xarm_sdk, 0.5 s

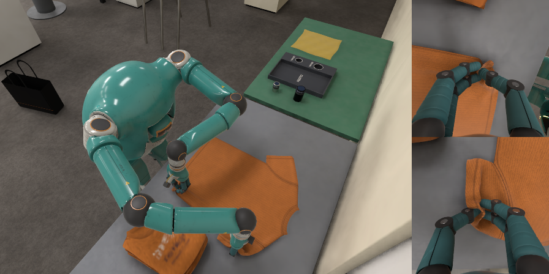R 644 -219 15, 0 1 -100, -5 100 1, 0, tips 0 -7 142, 12 6 143, -12 7 144. L 336 -153 29, -1 -9 -100, -100 -2 1, 0, tips 0 5 142, 12 -7 145, -12 -4 144. Base. Camera 710 -526 1000, -34 53 -78, 84 54 0
right.set_servo_cartesian([644.1, -218.5, 14.9, 179.4, 0.3, -177.1])
right.set_gripper_position(0)
right.move_thumb(0.0, -6.7, 142.0)
right.move_index(11.5, 6.5, 143.4)
right.move_middle(-11.5, 7.1, 143.9)
left.set_servo_cartesian([335.5, -152.9, 29.5, 179.4, -4.9, -89.1])
left.set_gripper_position(0)
left.move_thumb(0.0, 5.0, 141.9)
left.move_index(11.5, -7.2, 144.8)
left.move_middle(-11.5, -4.3, 144.0)
base.move(0.0, 0.0, 0.0)

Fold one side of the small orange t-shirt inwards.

right.set_servo_cartesian([643.9, -215.9, 16.0, 179.3, 0.1, -177.1])
right.set_gripper_position(1)
right.move_thumb(0.0, 12.1, 131.1)
right.move_index(11.5, -6.9, 137.3)
right.move_middle(-11.5, -7.3, 137.3)
left.set_servo_cartesian([335.6, -153.0, 29.5, 179.1, -6.2, -89.5])
left.move_thumb(0.0, -12.4, 131.8)
left.move_index(11.5, 9.6, 136.5)
left.move_middle(-11.5, 8.7, 137.0)
